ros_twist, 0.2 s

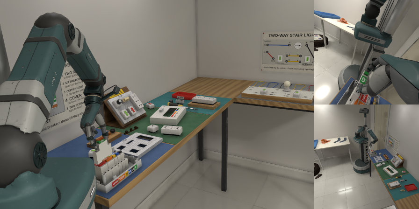R 59 441 166, 33 -12 -94, -37 -93 -2, 25, tips 15 19 124, 16 73 125, 6 45 63. Base. Camera 401 -434 586, -15 94 -31, 99 13 -6

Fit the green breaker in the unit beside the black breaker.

twist: {linear: {x: -0.005, y: 0.001, z: -0.002}, angular: {x: 0.00, y: 0.00, z: 0.00}}
gripper: {position: 0.010}
thumb: {thumb_x: 0.000, thumb_y: 0.000, thumb_z: 0.000}
index: {index_x: 0.000, index_y: 0.000, index_z: 0.000}
middle: {middle_x: 0.000, middle_y: 0.000, middle_z: 0.000}
cmd_vel: {linear: {x: 0.130, y: 0.003}, angular: {z: 0.26}}
